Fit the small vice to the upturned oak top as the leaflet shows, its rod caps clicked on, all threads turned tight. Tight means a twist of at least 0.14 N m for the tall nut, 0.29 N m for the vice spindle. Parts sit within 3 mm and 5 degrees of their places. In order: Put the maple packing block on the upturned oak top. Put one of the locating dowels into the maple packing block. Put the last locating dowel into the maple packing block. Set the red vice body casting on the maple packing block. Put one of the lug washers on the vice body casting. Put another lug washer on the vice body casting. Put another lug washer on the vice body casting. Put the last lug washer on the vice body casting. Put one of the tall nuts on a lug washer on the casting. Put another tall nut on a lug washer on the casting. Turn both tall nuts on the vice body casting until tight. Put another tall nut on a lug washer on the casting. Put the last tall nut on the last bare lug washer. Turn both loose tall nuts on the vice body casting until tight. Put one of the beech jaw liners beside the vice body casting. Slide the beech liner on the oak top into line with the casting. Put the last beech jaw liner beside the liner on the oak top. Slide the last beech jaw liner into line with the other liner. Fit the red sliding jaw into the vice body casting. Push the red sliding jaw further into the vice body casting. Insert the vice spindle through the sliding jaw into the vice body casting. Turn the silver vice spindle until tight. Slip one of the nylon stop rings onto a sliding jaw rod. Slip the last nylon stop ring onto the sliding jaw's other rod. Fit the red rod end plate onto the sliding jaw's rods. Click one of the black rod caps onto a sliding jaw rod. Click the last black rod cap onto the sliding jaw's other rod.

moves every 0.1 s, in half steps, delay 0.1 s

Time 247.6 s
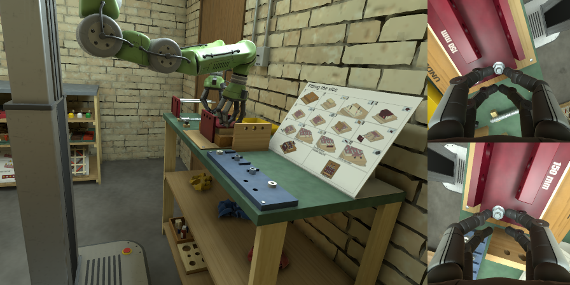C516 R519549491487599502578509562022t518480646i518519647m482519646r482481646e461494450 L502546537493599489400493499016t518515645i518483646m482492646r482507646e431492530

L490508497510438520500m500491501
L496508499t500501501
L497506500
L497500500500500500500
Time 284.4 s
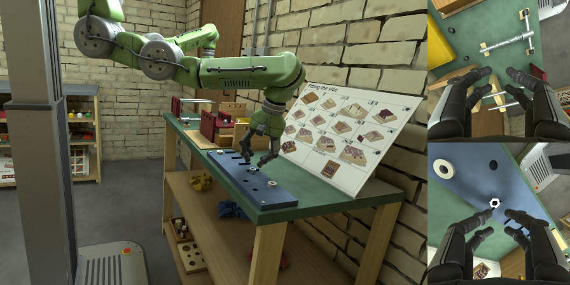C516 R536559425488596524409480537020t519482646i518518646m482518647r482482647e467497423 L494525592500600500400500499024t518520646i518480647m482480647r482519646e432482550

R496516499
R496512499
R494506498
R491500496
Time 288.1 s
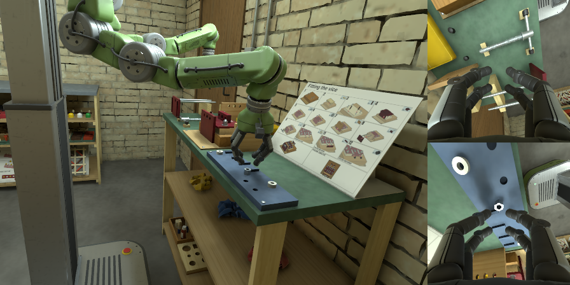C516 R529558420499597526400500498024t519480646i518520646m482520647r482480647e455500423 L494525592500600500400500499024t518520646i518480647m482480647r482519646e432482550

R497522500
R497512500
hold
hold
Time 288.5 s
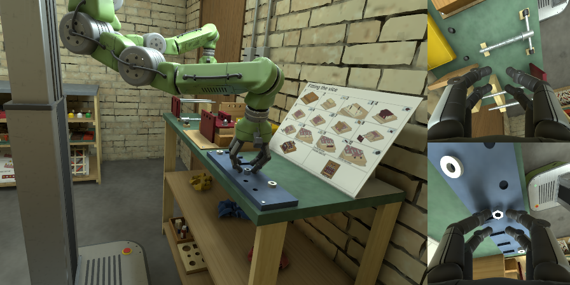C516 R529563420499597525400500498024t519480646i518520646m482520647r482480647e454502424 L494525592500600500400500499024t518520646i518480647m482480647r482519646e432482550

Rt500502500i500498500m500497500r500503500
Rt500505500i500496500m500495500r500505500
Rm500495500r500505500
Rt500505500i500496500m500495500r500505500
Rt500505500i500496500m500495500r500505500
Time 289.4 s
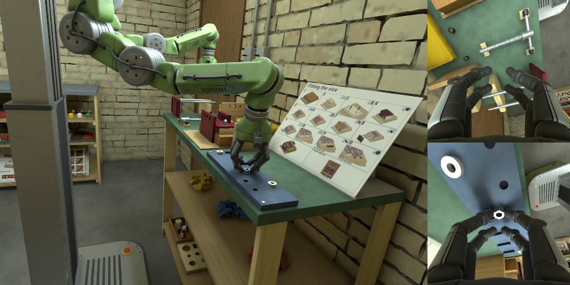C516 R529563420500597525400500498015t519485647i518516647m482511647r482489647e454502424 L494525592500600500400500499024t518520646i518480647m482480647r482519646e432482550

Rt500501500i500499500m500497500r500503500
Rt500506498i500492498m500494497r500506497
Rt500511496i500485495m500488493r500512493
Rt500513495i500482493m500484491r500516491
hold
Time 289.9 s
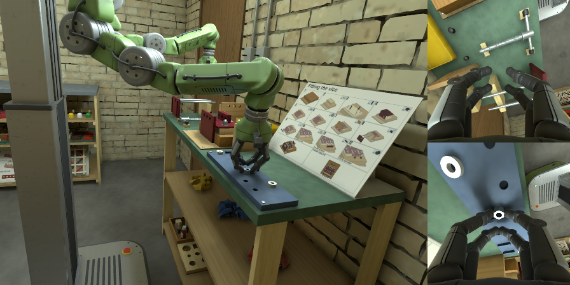C516 R529563420500597525400500498012t519487646i518515646m482506646r482495646e454502424 L494525592500600500400500499024t518520646i518480647m482480647r482519646e432482550

hold
R497482500 L504502481500490500500
R498462506500504500500 L512506457500480500500
R500448527500512500500 L521510431500470500500
R502442551499522502500 L528514412500462500500
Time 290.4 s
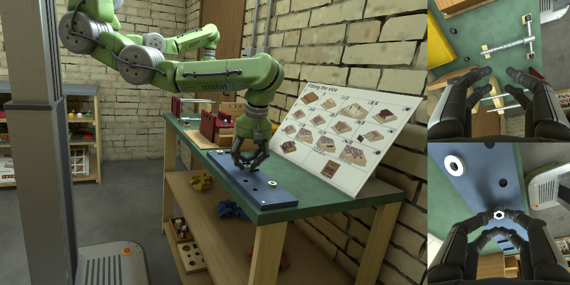C516 R529558421500597525400500500012t519487646i518515646m482505646r482495646e453500424 L496526587500600500401500490024t518520646i518480647m482480647r482519646e432482546

R501446576496532502500 L534516401500454500500
R504450595496540502500 L535518396498452499500
R505458604496544502500 L535520396498452499500
R504460605499544502500 L534522398498454499500
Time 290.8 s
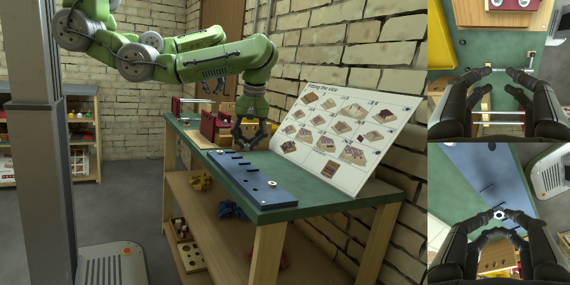C516 R530548436504597522402500521012t519487646i518515646m482505646r482495646e451500428 L502529568500600501408500462024t518520646i518480647m482480647r482519646e432482539

R503464607499544502500 L533522402498456499500e515504466
R503464607500546500500 L530524410498460499500
R503468607501548498500 L524528428500466500500
R504470608501548498500 L517530448500474500500
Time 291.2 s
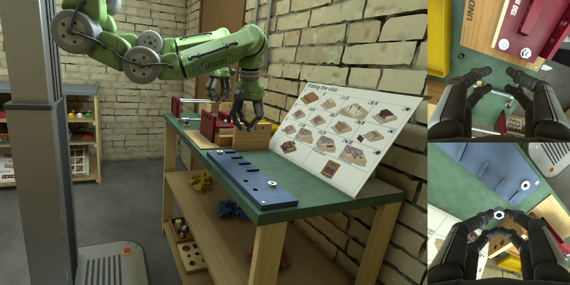C516 R531541458510598517414500551012t519487646i518515646m482505646r482495646e452502435 L509534548500600500425500434024t518520646i518480647m482480647r482519646e434482532

R502476611501546498500 L508532469498486499500
R500482610502546497500 L502526487498494499500
R498490606504544495500 L498516496
R500496597504542495500 L497504500
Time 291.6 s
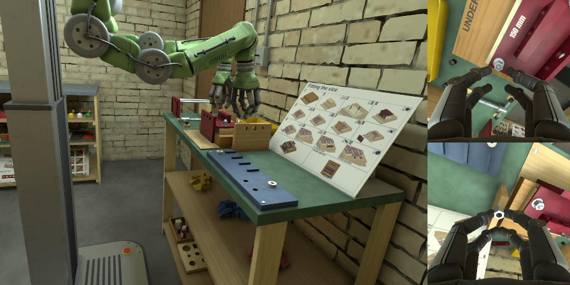C516 R533536481517598513437501577012t519487646i518515646m482505646r482495646e456502444 L512541540499600500434500425024t518520646i518480647m482480647r482519646e436484529

R500504580505534496500
R499514562505526496500
R498522536504516498500
R498522516501508498500
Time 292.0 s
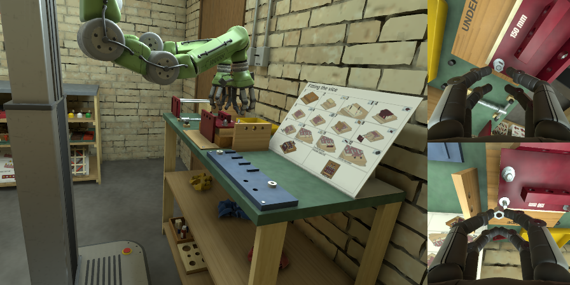C516 R533537499522597510458501591012t519487646i518515646m482505646r482495646e459503452 L512541540500600500434500425024t518520646i518480647m482480647r482519646e436484529

R498514503
hold
hold
hold
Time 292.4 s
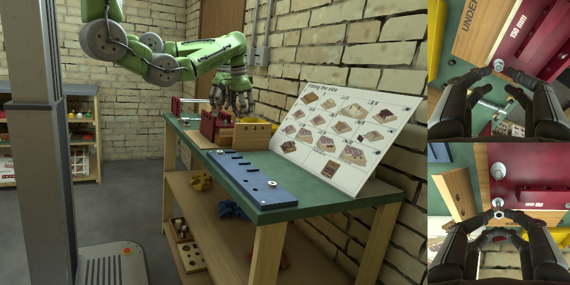C516 R533540501523597509462501592012t519487646i518515646m482505646r482495646e459504453 L512541540500600500434500425024t518520646i518480647m482480647r482519646e436484529

R498502496502498501500
R499504494
hold
hold
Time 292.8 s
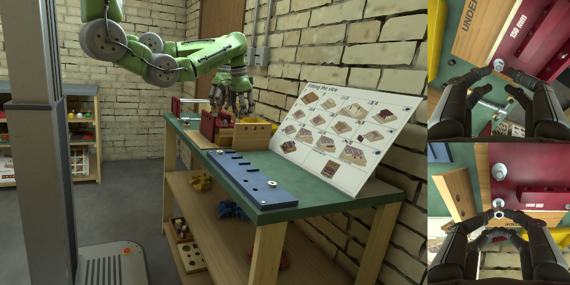C516 R533541501523597510461500592012t519487646i518515646m482505646r482495646e459504453 L512541540500600500434500425024t518520646i518480647m482480647r482519646e436484529

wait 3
R497498500
R496498502500498500500
hold
hold
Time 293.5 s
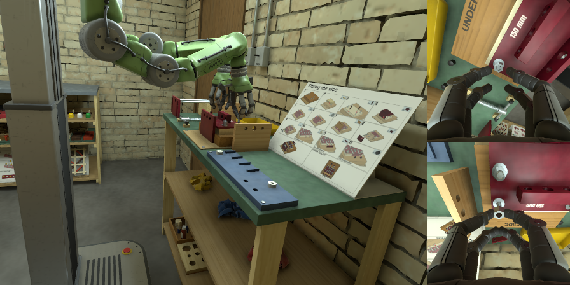C516 R533541501522597510460500592012t519487646i518515646m482505646r482495646e459504453 L512541540500600500434500425024t518520646i518480647m482480647r482519646e436484529

R498504499
R498508499
R498512499
R497512500
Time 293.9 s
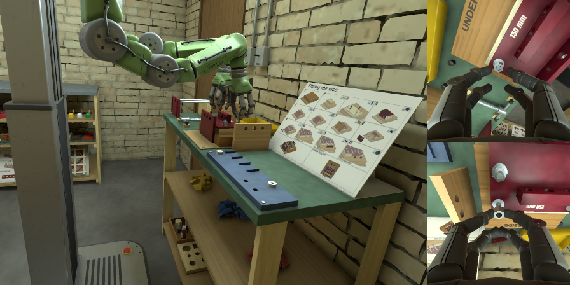C516 R533542501522597510460500592012t519487646i518515646m482505646r482495646e459505453 L512541540500600500434500425024t518520646i518480647m482480647r482519646e436484529

R497514500
R498514499
R498508499
hold
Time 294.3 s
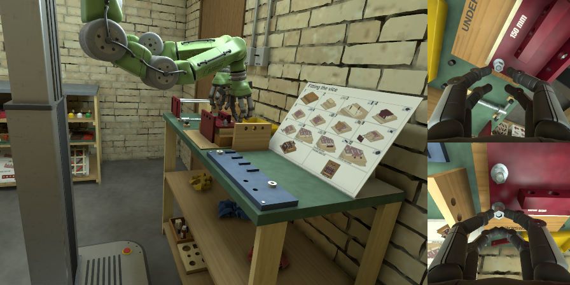C516 R533545501522597510460500592012t519487646i518515646m482505646r482495646e458506452 L512541540500600500434500425024t518520646i518480647m482480647r482519646e436484529

hold
Rt500508497i500487495m500489495r500511495 L498510499i500501499m500501499
R497500500499502502500t500503499i500495499m500496499r500504499 L498520499500500497500i500501500m500501500
R499500502497502508500t500499500i500501500m500501500r500499500 L497522500
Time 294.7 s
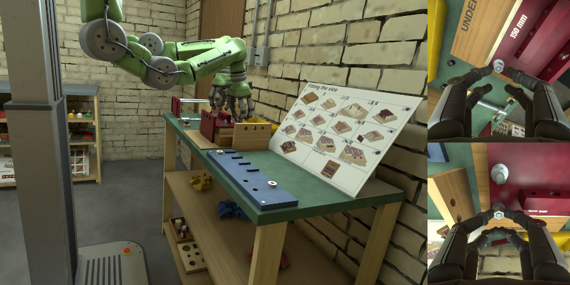C516 R533545501522597510460500592012t519487647i518515646m482506646r482494646e458506452 L512543540500600500434500425023t518520646i518481646m482481646r482519646e436484529

R502502501494500515500t500499500m500501500r500499500 L497518500
R502504501492500521500t500499500i500502500m500502500r500498500 L497512500
R503502502490502523500t500498500i500503500m500502500r500498500
R502500501489502522500t500495500i500506500m500507500r500493500 L500500500500498500500
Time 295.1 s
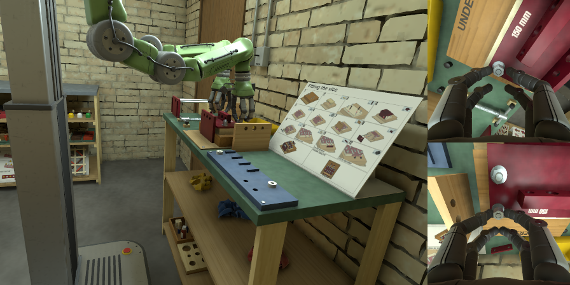C516 R533546501510599505461500592016t519484647i518516647m482508646r482492646e463502455 L512546540501600500434500425023t519520646i518481647m482481647r482519646e435487529

R500500500491500518500t500494499i500504500m500510500r500490500 L498498499
R498498499t500496499i500502500m500509500r500490500
Rt500501500i500499500m500506500
Rt500502500m500503500
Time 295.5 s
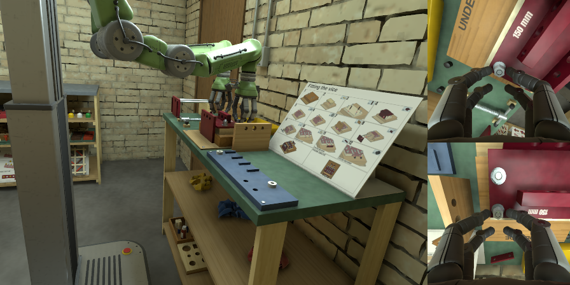C516 R534547501500600500461500592026t519479646i518521647m482517646r482483646e470497459 L512546540500600500434500425023t518520646i518481647m482481647r482519646e435487529

R498498499
hold
hold
R498498499500504500500t500504500i500495500m500496500r500504500 L500500500500502500500t500496500i500505500m500505500r500496500
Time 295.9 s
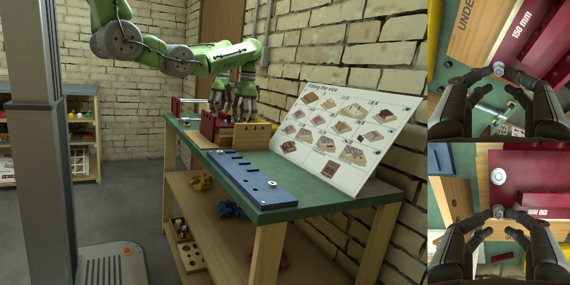C516 R534546501500600500461500592023t519481646i518519647m482519646r482481646e470497459 L512546540501600500434500425023t518520646i518481647m482481647r482519646e435487529

R500496497500506500500 L498498499500506500500
R500496497500508500500t500504500i500495500m500496500r500504500 L497498500500508500500t500496500i500505500m500505500
R500498497500510500500t500504500i500495500m500496500r500504500 L497498500500510500500t500496500i500505500m500505500r500496500
R498498496500514500500t500499500i500499500m500496500r500504500 L499498502502514501500t500496501i500501500r500496501
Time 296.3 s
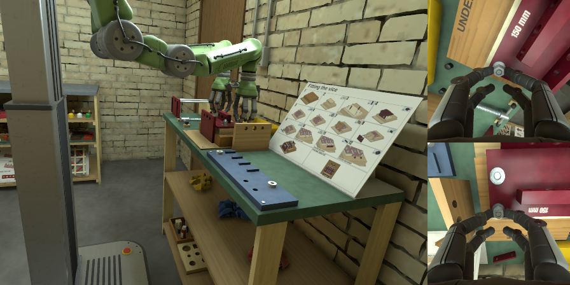C516 R534546501500600500466500594015t519484647i518516647m482515646r482485646e470497459 L512546540500600500431500428016t519516646i518484647m482486647r482516646e435487529

R498498496500522500500t500505498i500492497m500494498r500506498 L500498500502522501500t500501500
R499500492500554500500t500514494i500479490m500482491r500518491 L505500504500554500500t500496498i500509497m500506497r500495498
R499500484500588500500t500523489i500468482m500472484r500528484 L511500506500590500500t500487494i500522491m500518492r500484492
R496498482500606500500t500522489 L514498505500606500500t500480491i500530485m500526486r500476486
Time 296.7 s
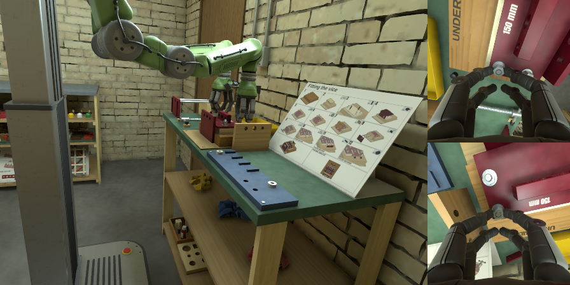C516 R534546500500600500495500600012t519486646i518514646m482506643r482494643e470498459 L513546541500600500413500451014t519515646i518485647m482491645r482511646e436487529

R493498482500610500500t500522489i500469483 L514498501500610500500t500481491i500528486m500520489r500481489
R489498484500610500500t500521490m500480489r500520489 L514498498500610500500i500526487m500517491r500483491
R488498486500610500500t500520490i500470484m500481489 L514498495501610498500t500483493i500525488m500515492r500484493
R486498489500610500500i500471485m500481490r500519490 L512498491498610499500t500484493i500524488r500485493
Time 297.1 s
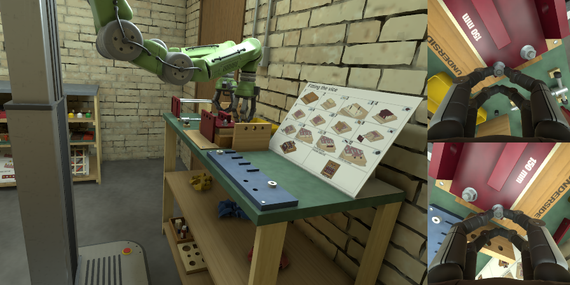C516 R533546497500600500568500574011t518486646i518513646m482505643r482495643e469502457 L517547541500600500404500528012t519514646i518486647m482496643r482507643e440489530

R483496492500610500500t500520491m500482490e498508499 L511498488500610500500i500524489m500514493r500486493e517518498
R482496494500610500500i500472485r500518490 L508498486500610500500t500485493i500523489m500513493r500486493
R482496497500602500500 L505496486500602500500t500486494i500522490m500512494r500487494
R488498499500566500500t500519491i500473486m500483491r500517491 L502498491500566500500r500488494
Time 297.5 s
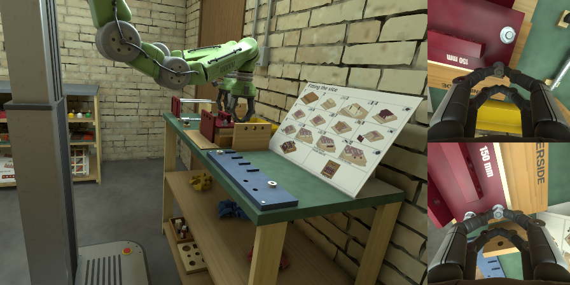C516 R530546495500600500600500503011t518486646i518513646m482505643r482495643e467506456 L520547539500600500453500588012t518514646i518486647m482496644r482507644e443493529

Rt500518491i500474487 Li500521490
R497496500500504500500m500484491r500516491 Li500521491m500511495r500489495
Rt500518492m500484492r500516492 L497498500500500500500t500487495
Ri500475488
hold
R498498499 Lt500488495i500520492m500510495r500490496
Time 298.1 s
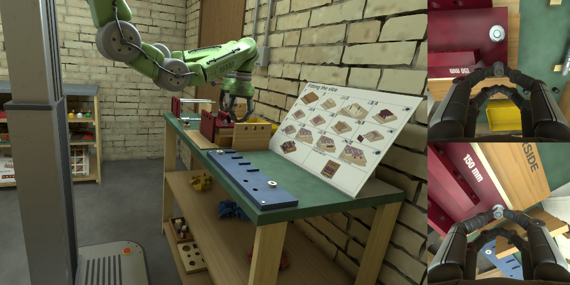C516 R529546495500600500599500483011t518486646i518513646m482505643r482494643e467507456 L520546538500600500472500596012t518514647i518486647m482496644r482507644e443494529

L496496499i500519492r500491496
Rt500517492i500476488m500485492r500515492 Li500518492m500509496
Rm500486492 Lt500489495m500508496r500492496
Ri500477489m500486493r500514493
Li500517492
hold
R498496499500498500500t500509497i500488496m500493497r500507497 L497496500500498500500t500495498i500509497m500504498r500496498
R498496499500494500500t500499500i500499500m500499500r500501500 L496496502500494500500t500500501i500500501m500501500r500499500
R503496500500470500500i500501500m500501500r500499500 L494496505500468500500t500501500i500499500m500499500r500501500
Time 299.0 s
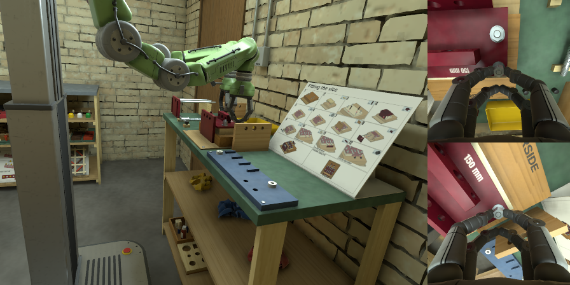C516 R529546495499600500599500485012t518486647i518514647m482505643r482494644e467507456 L520546538500600500470500596013t518514647i518485647m482496644r482508644e443494529

R510498500500428500500t500499500i500501500m500501500r500499500 L490498510500428500500t500502500i500499500m500498500r500502500
R513500502500396500500t500499499i500502499m500502499r500498499 L486500512500398500500t500502499i500499499m500498500r500502500
R514500505500386500500t500498499i500502499m500502499r500498499 L484500511500386500500t500503500i500498500m500497500r500503500
R511500508500386500500t500497499i500503499m500503500r500497500 L484500508500386500500t500504500i500496499m500490501r500506501
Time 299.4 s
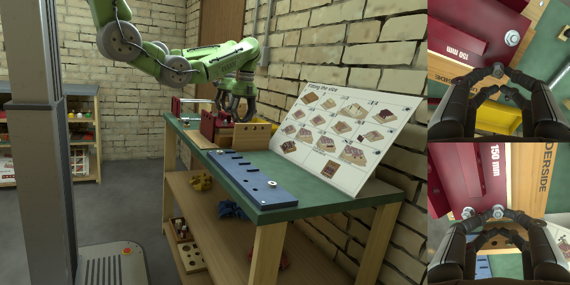C516 R531546496499600500592501539018t518483647i518516647m482508643r482492644e468505456 L518546540500600500425500566018t518516647i518483648m482494644r482510644e442492530

R510498510501386498500t500497500 L482500507500386500500t500502500m500489502r500507502e486496502
R508498513502386501500t500499500m500505501r500495501e503490502 L480498503500384500500t500501500i500499499r500506502e486494499
R504498515500386500500m500507502r500494502 L480498497500384500500m500494501r500505501
R500498517500386500500m500507502r500493502 L480500493500386500500
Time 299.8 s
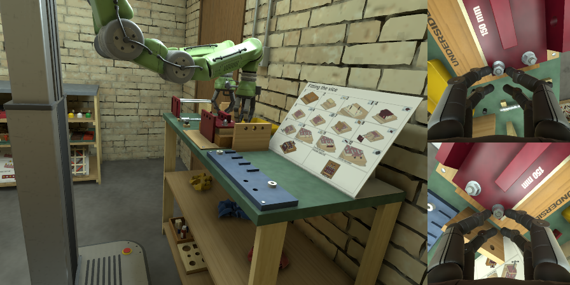C516 R534546499500600500523500597022t518480646i518519646m482512644r482487644e470500458 L514546541500600500403500477024t518519647i518480647m482483646r482517646e438489530

R497498518500386500500m500506502r500494502 L483498490500388500500i500501500
R496498512500412500500t500500501i500500501 L487498490500412500500
R496498505501454498500m500503501 L494500495500454500500
Re501484498 L497500498
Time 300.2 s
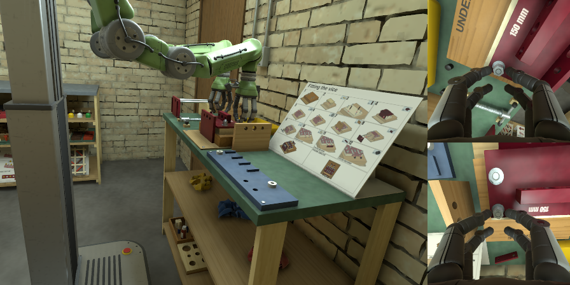C516 R534546501500600500462500593023t518480647i518519647m482518646r482482646e471498459 L512546540500600500434500425023t518519647i518480647m482481646r482519646e435486529

R498500499
hold
hold
hold
R498498499500502500500t500506500i500494500m500496501r500504501 L497498500500502500500t500494500i500506500m500504501r500496501
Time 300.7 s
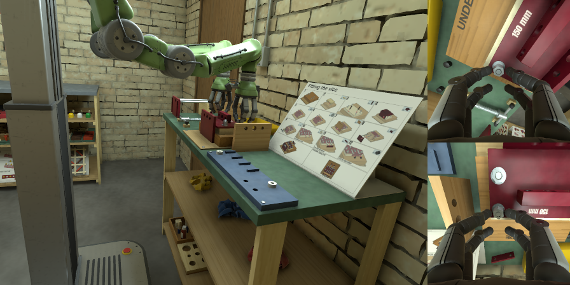C516 R534546501500600500462500592023t518480647i518519647m482519646r482482646e470497459 L512546540500600500434500425023t518519647i518481647m482481646r482519646e435486529

R498498499500504500500 L497498500500504500500
R497498498500508500500t500506499i500494499m500495500r500504500 L500498500500508500500t500494500i500506500m500504500r500495500
R497498498500510500500t500501500i500498500m500494500r500505500 L500498500500510500500t500499500i500501500m500506500r500494500
R498498496500514500500t500510496i500486494m500487494r500513495 L500498500501512498500t500490496i500514494m500513495r500487495
